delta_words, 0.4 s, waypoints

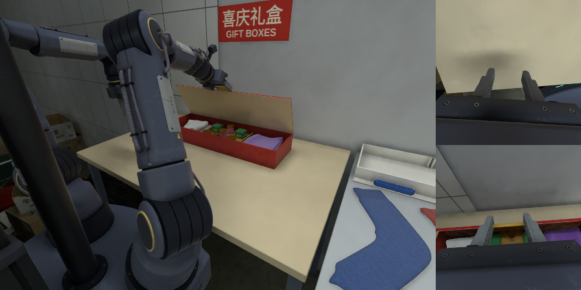R 19 177 913, 49 52 70, 82 0 -57, 50. L -352 253 812, 6 100 6, 70 0 -71, 46. Base. Camera 433, -1 44 90, 100 3 0

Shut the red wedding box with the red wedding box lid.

R left 18 down 20 near 26 tipaway 1 close 5 L right 0 tipaway 0 B500500500
